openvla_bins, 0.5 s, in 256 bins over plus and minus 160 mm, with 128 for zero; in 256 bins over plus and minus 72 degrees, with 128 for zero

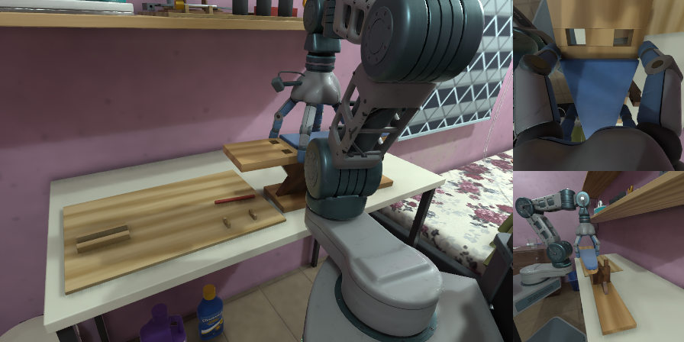R 124 -68 702, -4 89 45, 34 -41 84, 136, tips 0 -85 158, 89 0 158, 0 70 158, -69 0 158. Base. Camera 447, 3 -89 -45

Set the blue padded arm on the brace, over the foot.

194 94 198 128 128 127 192 128 128 128 128 129 128 128 128 128 128 129 128 128 128 128
